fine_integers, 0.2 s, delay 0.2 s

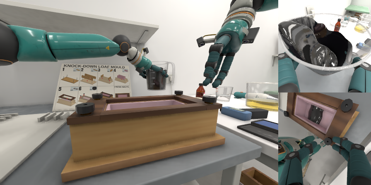R 462 -146 176, -21 43 -88, 69 -57 -45, 40, tips 0 -29 146, 12 29 146, -12 28 146. L 713 -17 187, 68 -57 -45, -64 -77 0, 106, tips 0 64 145, 12 -60 146, -12 -57 146. Base. Head 7 9. Camera 196 11 172, 98 11 -15, 12 -99 0
46217,-14634,17627,-24114,-10722,192,3998,0,-2877,14551,1151,2850,14623,-1151,2811,14605,71256,-1708,18724,22601,-8183,13933,10565,0,6424,14523,1151,-5975,14573,-1152,-5726,14622,0,0,0,1162,1501

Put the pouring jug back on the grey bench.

46192,-14614,17644,-24108,-10719,187,4018,0,-2942,14536,1152,2839,14628,-1152,2821,14599,72025,-1750,11217,22627,-8134,14115,9037,0,4434,14733,1152,-4146,14690,-1151,-4192,14723,-14,4,2,1137,1501
